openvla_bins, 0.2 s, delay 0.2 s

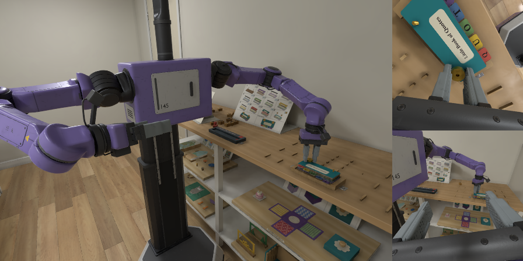R -106 -10 545, 72 -21 66, 67 0 -74, 94. L 473 116 902, 5 93 35, -97 -4 24, 24. Base. Camera 505, -5 -93 -35

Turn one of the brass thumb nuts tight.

128 128 128 128 128 128 255 128 128 128 132 207 158 52 128 128 128
